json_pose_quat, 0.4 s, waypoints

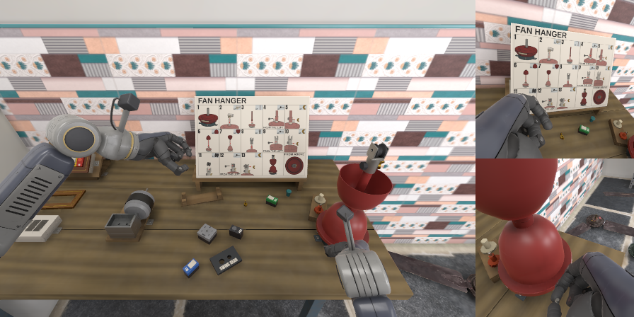R 457 -261 833, 56 27 -78, 23 -96 -17, 0, tips 17 36 106, 19 52 108, 7 44 67, -10 41 59, -22 41 54. L 547 119 1058, -5 -75 -66, -100 0 8, 29, tips 16 -14 110, 17 -74 108, 6 -43 74, -10 -41 66, -21 -39 59. Base. Head 0 36. Camera 120 1 1380, 81 0 -59, 0 -100 0
{"right": {"position": [0.457, -0.261, 0.833], "rotation": [0.116, -0.940, -0.084, -0.309], "gripper": 0.000, "thumb": [0.017, 0.036, 0.106], "index": [0.019, 0.052, 0.108], "middle": [0.007, 0.044, 0.067], "ring": [-0.010, 0.041, 0.059], "little": [-0.022, 0.041, 0.054]}, "left": {"position": [0.547, 0.119, 1.058], "rotation": [0.315, 0.658, -0.632, 0.262], "gripper": 0.029, "thumb": [0.016, -0.014, 0.110], "index": [0.017, -0.074, 0.108], "middle": [0.006, -0.043, 0.074], "ring": [-0.010, -0.041, 0.066], "little": [-0.021, -0.039, 0.059]}, "base": [0.000, 0.000, 0.000], "head": [0.002, 0.627]}

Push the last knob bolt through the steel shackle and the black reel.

{"right": {"position": [0.498, -0.188, 0.887], "rotation": [0.300, -0.848, -0.107, -0.424], "gripper": 0.001, "thumb": [0.018, 0.040, 0.105], "index": [0.019, 0.049, 0.106], "middle": [0.007, 0.045, 0.065], "ring": [-0.010, 0.042, 0.058], "little": [-0.022, 0.041, 0.053]}, "left": {"position": [0.552, 0.040, 0.988], "rotation": [0.434, 0.569, -0.628, 0.305], "gripper": 0.021, "thumb": [0.016, -0.021, 0.106], "index": [0.017, -0.069, 0.107]}, "head": [0.006, 0.639]}
